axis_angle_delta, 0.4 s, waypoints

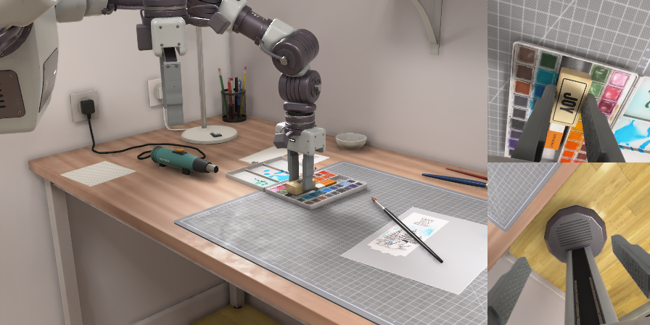R 309 -17 295, 0 0 -100, 0 -100 0, 104. L 594 278 28, 0 0 -100, -50 87 0, 31. Camera 258 -948 511, 16 93 -32, 98 -18 -3

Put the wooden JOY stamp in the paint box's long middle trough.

right position: 0.0 0.0 0.0; rotation: 0.56 -0.82 0.11 0.1
left position: 0.1 0.0 -1.0; gripper: 2.8
